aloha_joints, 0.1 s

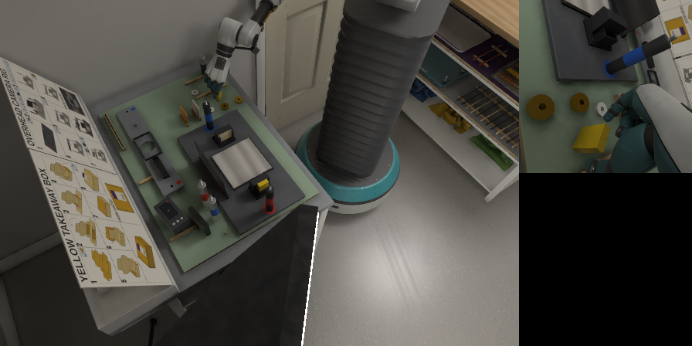R joints -7 43 94 36 -47 -14, 423 -485 861, 6 -24 -97, 97 24 0, 34, tips 15 13 125, 15 81 126, 7 43 74, -10 40 66, -22 39 59. Torso joints 447. Base. Camera 1268 145 1948, -46 -25 -85, -46 89 -1
[-0.123, 0.744, 1.635, 0.633, -0.817, -0.243, 0.36, 0.015, 0.013, 0.125, 0.015, 0.081, 0.126, 0.007, 0.043, 0.074, -0.010, 0.040, 0.066, -0.022, 0.039, 0.059, 0.447, 0.000, 0.000, 0.000]

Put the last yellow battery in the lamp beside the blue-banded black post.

[-0.124, 0.742, 1.636, 0.629, -0.815, -0.243, 0.34, 0.015, 0.016, 0.125, 0.015, 0.078, 0.126, 0.007, 0.043, 0.074, -0.010, 0.040, 0.065, -0.021, 0.039, 0.059, 0.448, 0.000, 0.000, 0.000]
